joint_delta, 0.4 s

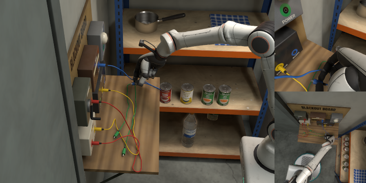R joints 32 21 98 1 37 35, 669 -282 88, 33 45 -83, 32 -88 -34, 0, tips 25 51 154, 26 79 156, 9 64 89, -15 61 80, -31 60 73. Torso joints 481. Base. Camera 492 1005 1160, 10 -75 -65, -99 -14 1

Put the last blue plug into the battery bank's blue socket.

R453589387308517773501t500506498i500494498m500500500r500501500l501500500
